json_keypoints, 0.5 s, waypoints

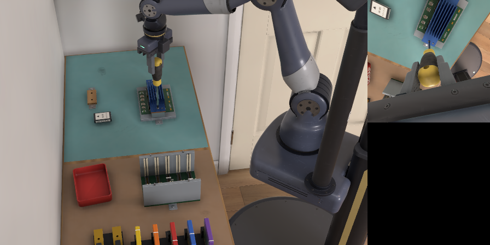R 525 128 216, 1 1 -100, -12 -99 -1, 31. Base. Camera -256 1214 1245, 38 -61 -69, -85 -53 0
{"arm": {"points": [523.8, 126.6, 335.9, 527.5, 153.0, 216.1, 521.6, 102.5, 215.6]}, "base": [0.0, 0.0, 0.000]}

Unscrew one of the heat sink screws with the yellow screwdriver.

{"arm": {"points": [523.9, 125.3, 341.1, 531.0, 133.1, 221.1, 516.5, 119.3, 221.0]}}
